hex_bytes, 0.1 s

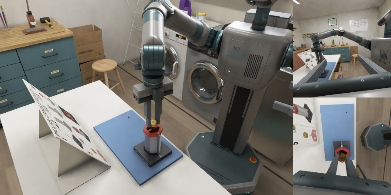R 19 528 594, 0 100 0, 90 0 45, 26. L 429 379 543, -70 7 71, 71 -5 70, 128. Base. Camera 1567, -1 58 82, 100 1 0

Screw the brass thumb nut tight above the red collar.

80080080080180380FFF5800800800800800800000800800800
